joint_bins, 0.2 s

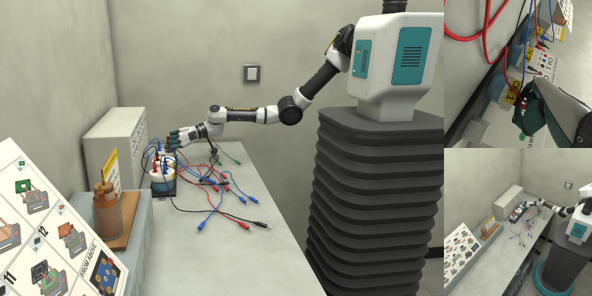R joints 27 20 63 83 -30 -147, 682 -346 89, 91 -33 -26, 35 94 3, 0, tips 16 37 106, 18 57 109, 7 45 62, -10 44 56, -22 42 50. Torso joints 452. Base. Camera 614 934 512, -12 -94 -33, -99 13 0

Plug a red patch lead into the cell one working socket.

129 129 125 133 128 122 0 128 128 128 128 128 128 128 128 128 128 128 128 128 128 128 128 128 128 128
